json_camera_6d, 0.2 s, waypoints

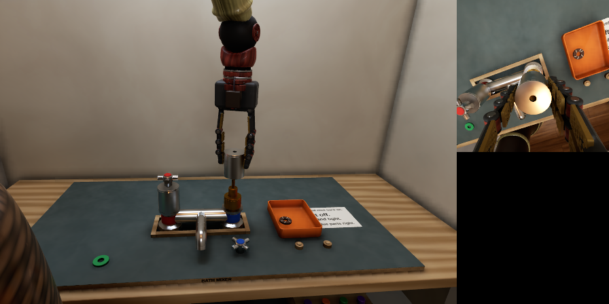R 15 11 679, -3 93 35, 98 10 -19, 51. Base. Camera 448, 3 -94 -34
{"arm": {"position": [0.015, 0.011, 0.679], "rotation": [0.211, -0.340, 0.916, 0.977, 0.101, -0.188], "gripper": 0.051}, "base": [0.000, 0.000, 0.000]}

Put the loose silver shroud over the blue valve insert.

{"arm": {"position": [0.013, 0.055, 0.692], "rotation": [0.211, -0.335, 0.918, 0.977, 0.101, -0.187], "gripper": 0.042}, "base": [0.001, 0.000, 0.000]}
